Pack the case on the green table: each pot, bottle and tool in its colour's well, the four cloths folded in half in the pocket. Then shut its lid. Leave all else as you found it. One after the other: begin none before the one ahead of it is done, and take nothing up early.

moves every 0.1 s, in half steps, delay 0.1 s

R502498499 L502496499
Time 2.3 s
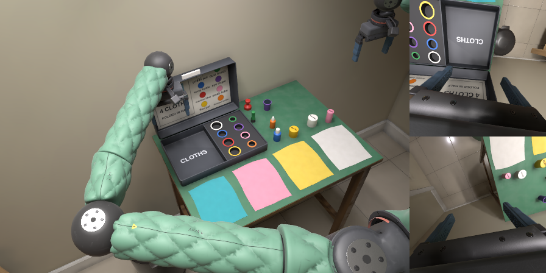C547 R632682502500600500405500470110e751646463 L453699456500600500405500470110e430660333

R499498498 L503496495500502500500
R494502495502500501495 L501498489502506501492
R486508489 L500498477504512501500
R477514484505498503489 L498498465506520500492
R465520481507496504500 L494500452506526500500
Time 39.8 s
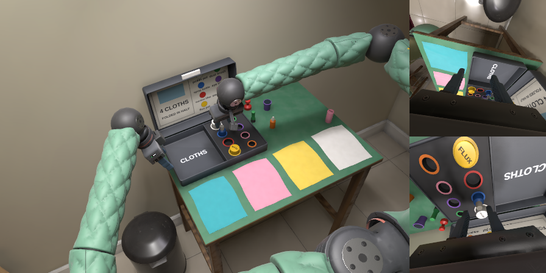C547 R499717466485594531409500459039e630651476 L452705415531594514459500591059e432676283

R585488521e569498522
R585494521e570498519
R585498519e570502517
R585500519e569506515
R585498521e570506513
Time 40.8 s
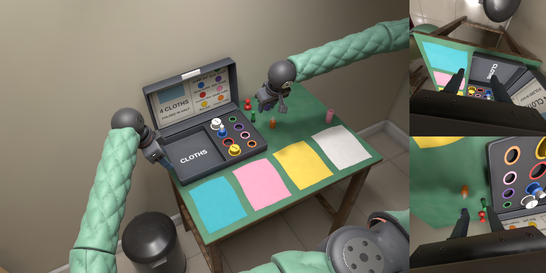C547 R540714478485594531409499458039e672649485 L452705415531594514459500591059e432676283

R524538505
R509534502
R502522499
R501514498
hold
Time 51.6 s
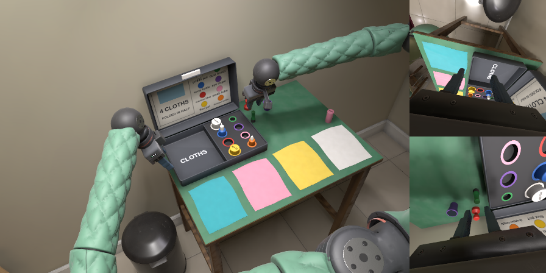C547 R528721489486594531409500459031e661654485 L452705415531594514459500591059e432676282

R501514498
hold
hold
hold
hold
R502502499
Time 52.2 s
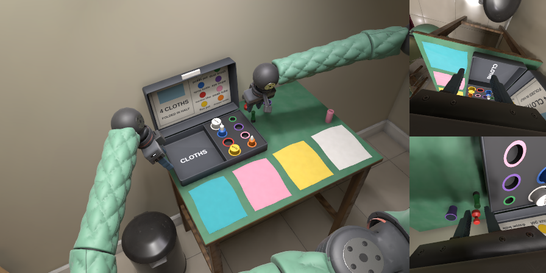C547 R528724489486594531409500459031e661656485 L452705415531594514459500591059e432676283

R502508499
R502516499
R502522499
R501526498
R503522497
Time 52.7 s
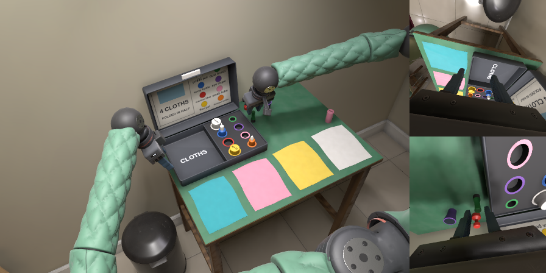C547 R528729489486594531409500459031e661658485 L452705415531594514459500591059e432676283

R504514499
R502508499e487508500
hold
hold
hold
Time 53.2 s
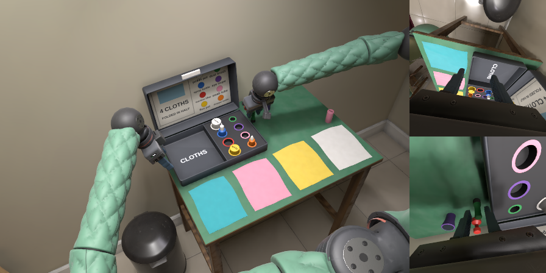C547 R528732489486594531409500459031e660660486 L452705415531594514459500591059e432676283

R504496499500500500496
hold
hold
R502496499500500500496
hold
R502496499500500500496
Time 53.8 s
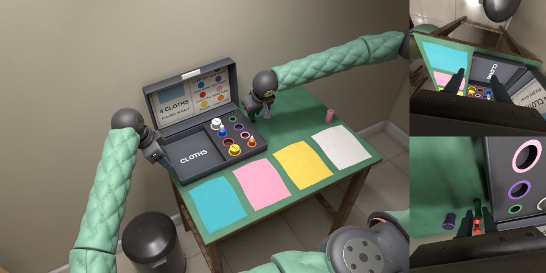C547 R528732489486594531409500459023e660660486 L452705415531594514459500591059e432676283

hold
R501496498501500502496
hold
R502498499500500500496
hold
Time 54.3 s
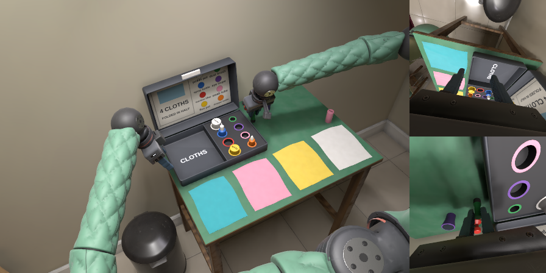C547 R528732489485594531409500459015e661660486 L452705415531594514459500591059e432676283

hold
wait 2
R504492499
R504484499
R501472498
R501460498
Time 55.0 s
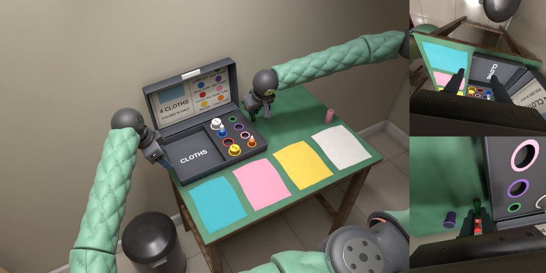C547 R528730489486594531409500459015e661660486 L452705415531594514459500591059e432676283

R499444498
R493438498e486472494
R469444493
R447460489
R433480486
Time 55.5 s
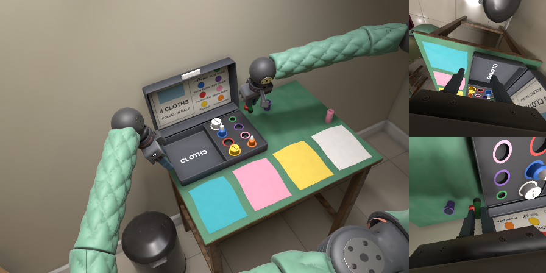C547 R524717488486594531409500459015e659653484 L452705415531594514459500591059e432676282

R432492487e423506485
R442504488
R455510490
R475518493
R493522496
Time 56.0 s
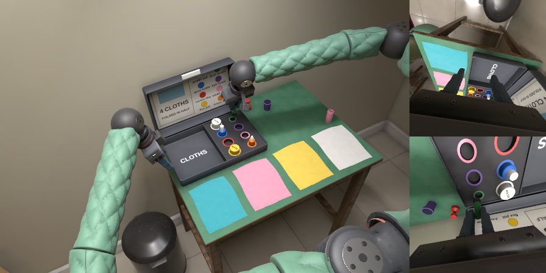C547 R508718486486594531409500459015e643653481 L452705415531594514459500591059e432676283

R499518498
R502510499
hold
hold
R501498498
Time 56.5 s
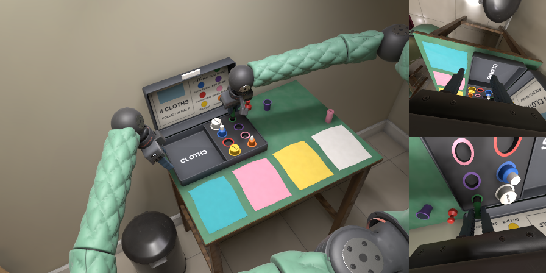C547 R508722485486594531409500459015e641656481 L452705415531594514459500591059e432676283

hold
hold
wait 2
R502498499
R501502498
R501504498
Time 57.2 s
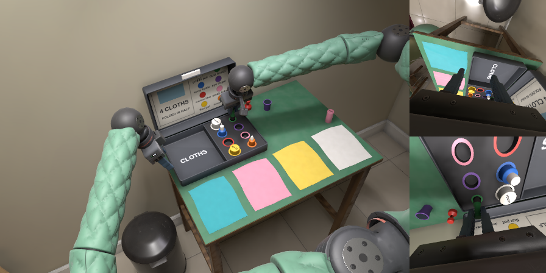C547 R507722485486594531409500459015e641656481 L452705415531594514459500591059e432676283

R502506499
R502508499
R502510499
R501510498e487510498
R504508499
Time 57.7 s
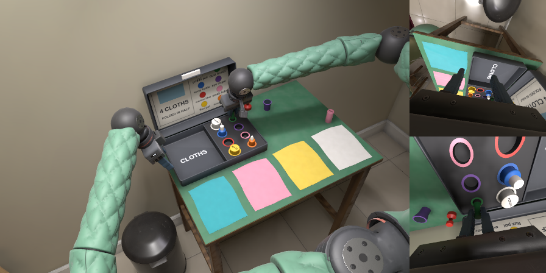C547 R507725485486594531409500459015e641658481 L452705415531594514459500591059e432676283

R504504499
R502502499
R501500498
hold
R502498499
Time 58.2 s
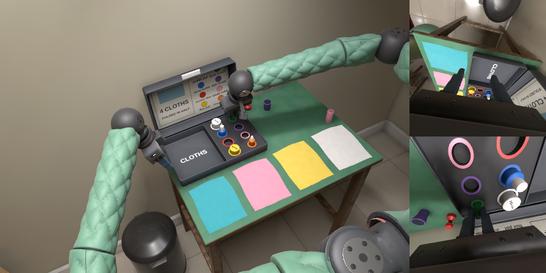C547 R507727485486594531409500459015e640658481 L452705415531594514459500591059e432676283

hold
hold
R502498499500500500512
hold
hold
hold
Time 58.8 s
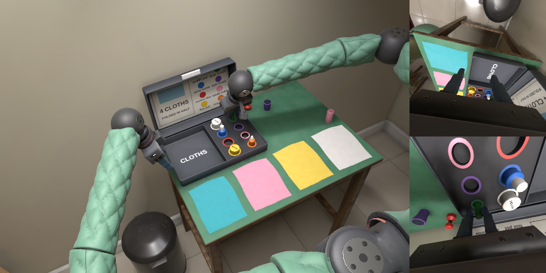C547 R507727485486594531409500459027e640659481 L452705415531594514459500591059e432676283

hold
hold
hold
R504490499
R504480499
R501466498
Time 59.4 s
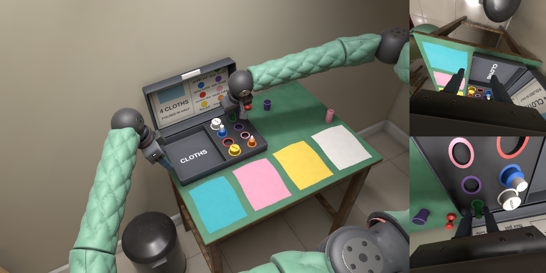C547 R507726485486594531409500459027e640658481 L452705415531594514459500591059e432676283

R506454500500500500504
R524450510e513482500
R546452522501500502508e533478505
R563468531
R571488537500500500505
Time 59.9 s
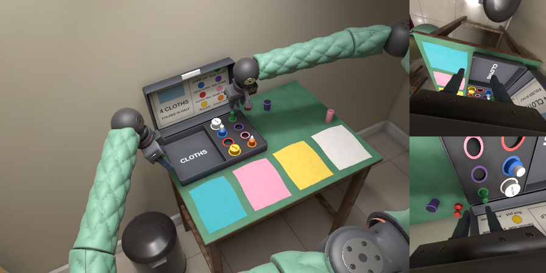C547 R513715489485594531409500459035e646652482 L452705415531594514459500591059e432676283

R574498539
R574498539500500500505e557508510
R575498536e563506509
R575498536500500500505e560510507
R575504536e558512506
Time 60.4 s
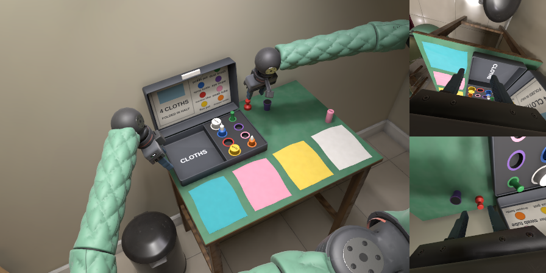C547 R532715499485594531409499458050e665652485 L452705415531594514459500591059e432676282

R569514536
R547530524
R524544512
R509542504
R504534501
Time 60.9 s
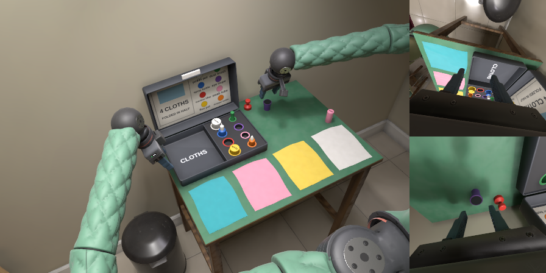C547 R544723506485594531409500458050e678657486 L452705415531594514459500591059e432676282

R504522499
R503512497e490508501
R501504498
hold
hold
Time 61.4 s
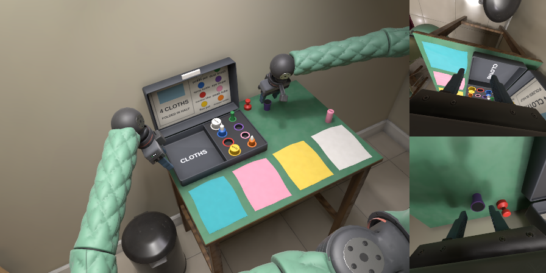C547 R544728506486594531409500458050e678659487 L452705415531594514459500591059e432676282

hold
R504500499
R502504499
R502514499
R499520498
R499522498
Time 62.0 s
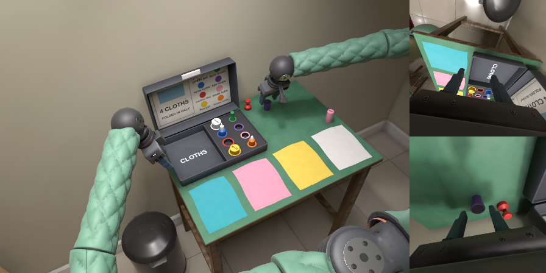C547 R544731506486594531409500458050e678660487 L452705415531594514459500591059e432676282

R499518498
R502514499
R504508499
hold
hold
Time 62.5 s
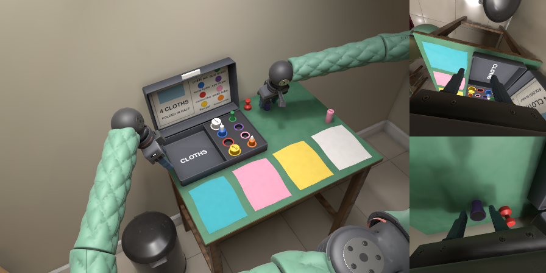C547 R544735506486594531409500459050e677663487 L452705415531594514459500591059e432676282

hold
R501496498500500500496
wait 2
R502496499500500500496
hold
R502498499500500500496
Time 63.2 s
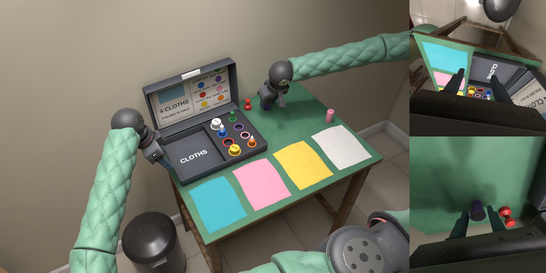C547 R544735506486594531409500458042e677663487 L452705415531594514459500591059e432676282

hold
R502498499500500500496
R502496499
R502496499500500500496
hold
hold
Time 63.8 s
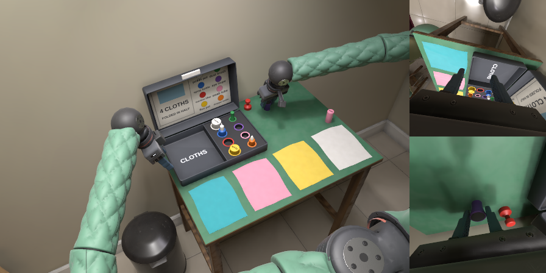C547 R544735506486594531409500458034e677664487 L452705415531594514459500591059e432676282

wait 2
R503490497
R503484497
R502472499
R502460499e493482498
R501444498e491472496
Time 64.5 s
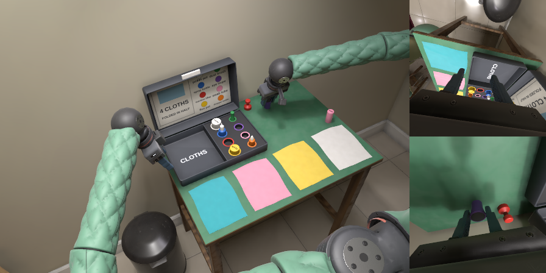C547 R544731506486594531409500458034e677662487 L452705415531594514459500591059e432676282

R496434493
R481438478
R466454462
R452472449
R444488443e430494496
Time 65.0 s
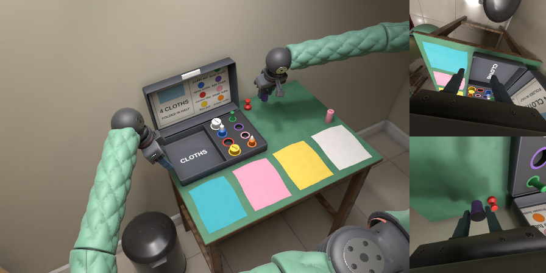C547 R539718501486594531409500459034e674655486 L452705415531594514459500591059e432676282

R443498442e427496494
R443496440
R444498437
R445498439
R448498442e428504488
